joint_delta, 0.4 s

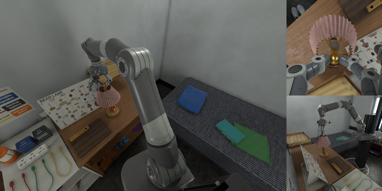R joints 1 36 20 71 -37 87 -81, 697 129 1118, 3 2 -100, 28 96 3, 15, tips 0 -19 175, 30 95 176, 0 19 178, -30 95 176. Torso joints 780. Base. Camera 12 122 1649, 62 -29 -73, -43 -90 0

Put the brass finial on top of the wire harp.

R502502501517507476512486t500524489i500500500m500462479r500500500 B500500500
